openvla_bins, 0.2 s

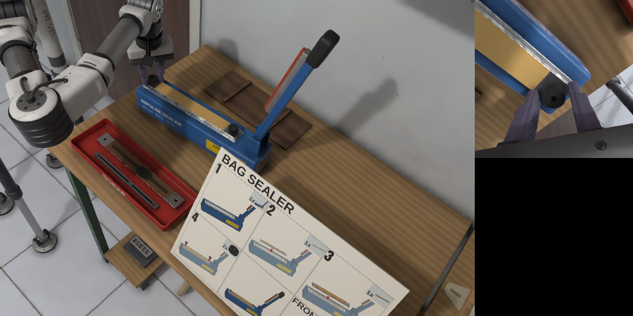R -229 -217 1141, -9 58 81, -94 22 -27, 34. Base. Camera 1725, 9 -59 -81

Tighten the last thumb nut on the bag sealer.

128 128 128 136 76 58 79 128 128 128
